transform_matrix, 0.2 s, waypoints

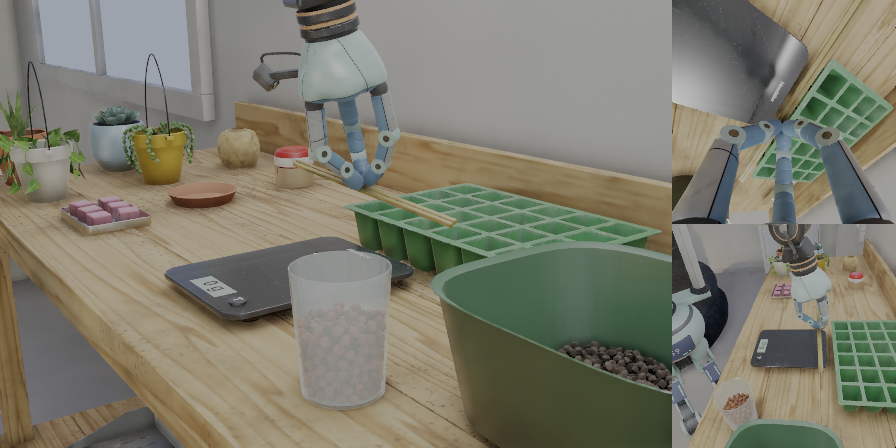R 518 336 111, 17 16 -97, 69 68 24, 0, tips 0 -11 146, 6 3 145, -5 3 146. Camera 673 -503 289, -21 94 -26, 98 21 -3
matrix: -0.703 0.690 0.170 0.518 0.711 0.684 0.165 0.336 -0.003 0.237 -0.972 0.111; gripper: 0.000; thumb: 0.000 -0.011 0.146; index: 0.006 0.003 0.145; middle: -0.005 0.003 0.146

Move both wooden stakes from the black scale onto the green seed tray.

matrix: -0.703 0.659 0.267 0.554 0.711 0.650 0.268 0.350 0.003 0.378 -0.926 0.116; thumb: 0.000 -0.002 0.141; index: -0.006 -0.004 0.138; middle: 0.008 -0.004 0.138
